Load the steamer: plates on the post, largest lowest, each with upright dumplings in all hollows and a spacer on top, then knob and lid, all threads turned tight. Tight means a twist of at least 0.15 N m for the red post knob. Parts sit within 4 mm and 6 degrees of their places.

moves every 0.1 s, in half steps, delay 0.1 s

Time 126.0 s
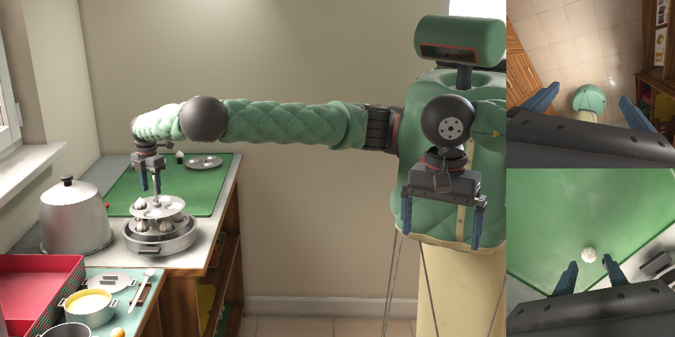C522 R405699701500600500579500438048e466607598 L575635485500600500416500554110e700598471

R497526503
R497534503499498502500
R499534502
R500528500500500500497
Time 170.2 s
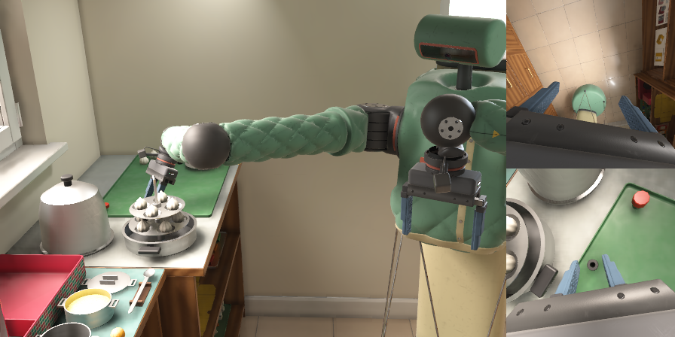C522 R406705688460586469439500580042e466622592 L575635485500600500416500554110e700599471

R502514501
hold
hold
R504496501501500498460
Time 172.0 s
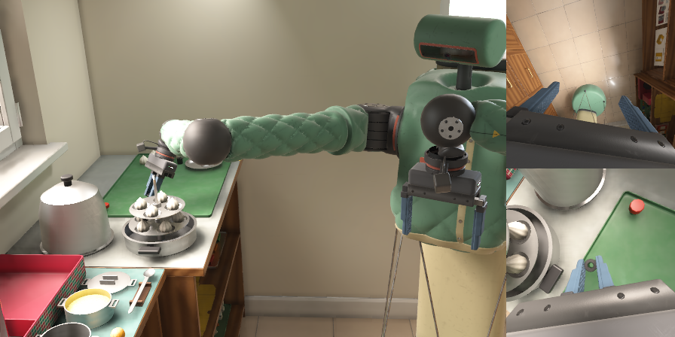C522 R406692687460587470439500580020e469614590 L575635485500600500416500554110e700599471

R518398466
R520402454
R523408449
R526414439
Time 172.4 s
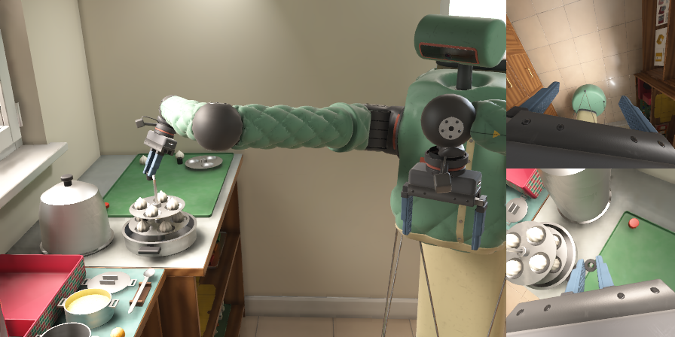C522 R409671679460587470439500580020e479603581 L575635485500600500416500554110e699599471

R529424432
R532436425
R532450425
R529466434
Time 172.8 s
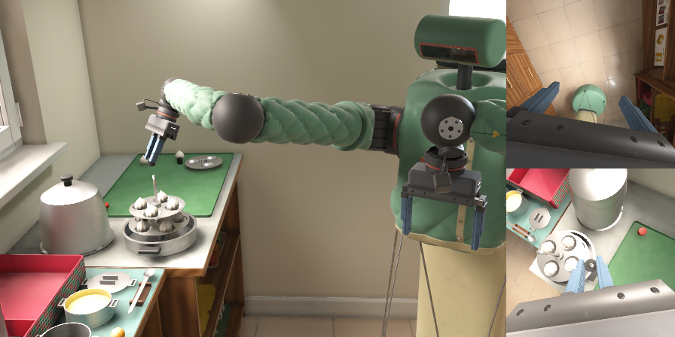C522 R415657664460587470440500580020e493598569 L575635485500600500416500554110e699599471

R523478447
R517486462
R512492477
R507496488
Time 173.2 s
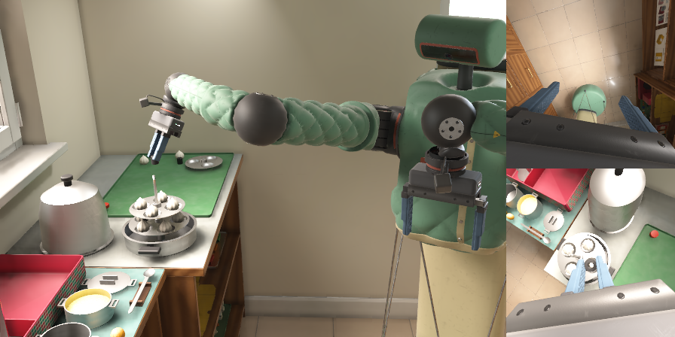C522 R419653654460587470440500580020e501597562 L575635485500600500416500554110e699598471

hold
hold
hold
hold
hold
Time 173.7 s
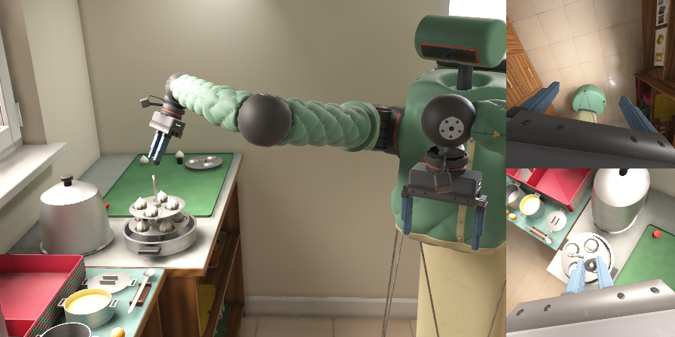C522 R420653653460587470439500580020e502597561 L575635485500600500416500554110e699598471

hold
R501498503
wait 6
R500498494
R500500483
R502502468
R503502460
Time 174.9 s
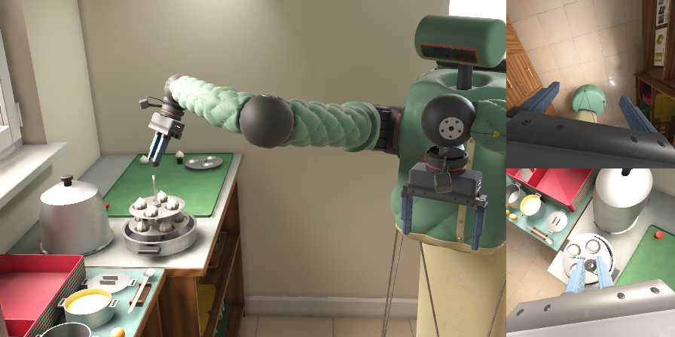C522 R420654649460587469439500580020e504598559 L575635485500600500416500554110e699599471

R500502461
R500502468
R501500481
R501500487
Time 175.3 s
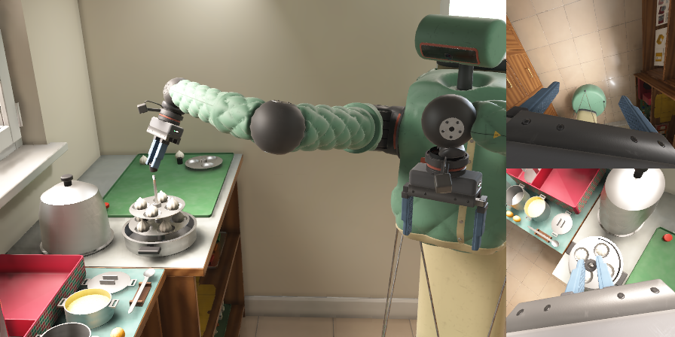C522 R420654642460587470439500580020e509600555 L575635485500600500416500554110e699598471

R500504496
R500510500
R501512503
R501514503
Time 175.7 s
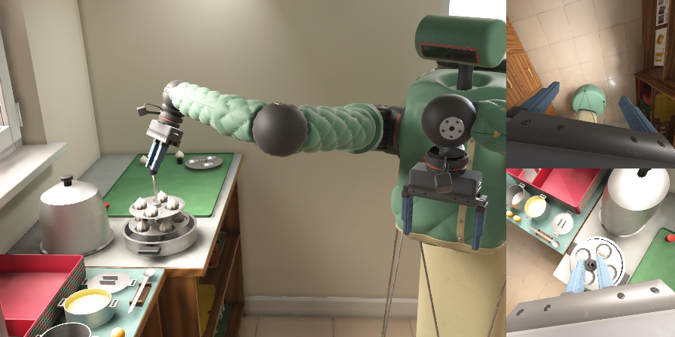C522 R419657641460587470439500580020e510601555 L575635485500600500416500554110e699598471

R501516503500502500500
R501520503
R501534503500500500500
R501550503
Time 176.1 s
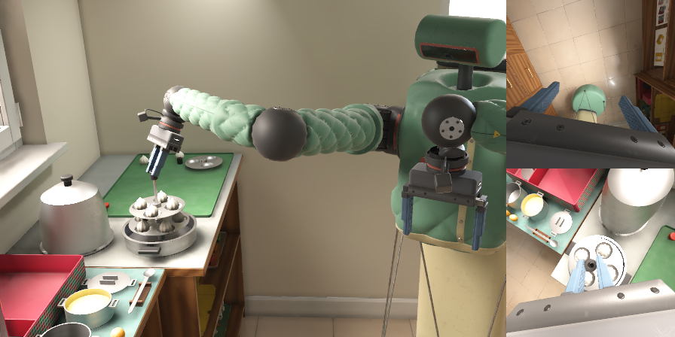C522 R420662641460587470440500580020e509604554 L575635485500600500416500554110e699598471

R501562503
R501560503
R501550503
R502536501
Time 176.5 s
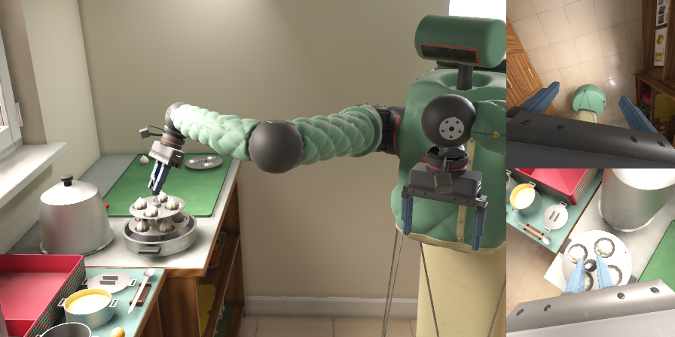C522 R419674641460587470440500580020e507611554 L575635485500600500416500554110e699599471

R502524501
R502514501500500500516
R501506503
hold
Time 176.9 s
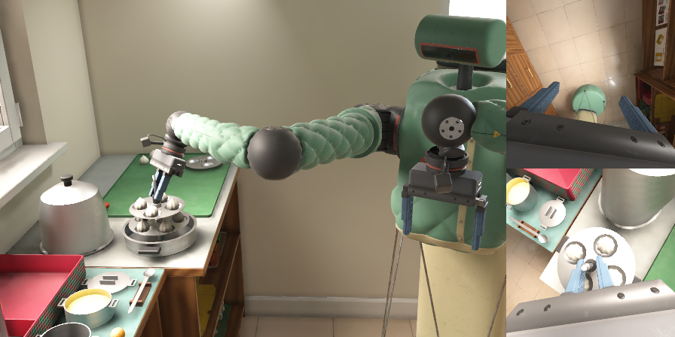C522 R419678641460587470440500580036e506614553 L575635485500600500416500554110e699598471

R501498503
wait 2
R507488505
R513476512
R523458522
